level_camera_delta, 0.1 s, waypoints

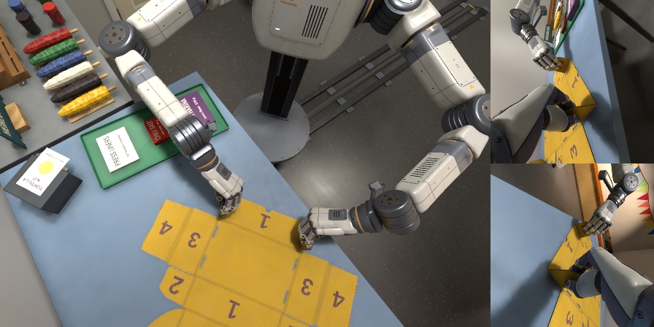R -20 692 151, -11 86 -49, 95 -6 -32, 0, tips 15 38 124, 21 51 125, 4 51 125, -13 50 122, -29 50 109. L 205 691 65, -24 86 -44, 92 6 -38, 0, tips 15 -40 125, 21 -53 125, 4 -53 125, -13 -52 121, -28 -50 109. Base. Camera 1537, 5 93 36, 100 -5 0

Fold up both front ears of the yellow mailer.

R496500508500500499500t501519493i500497498m500497499r501497499l501500500 L494500513500498500501t503479492i500506498m501505497r501503499l500500500 B500500500
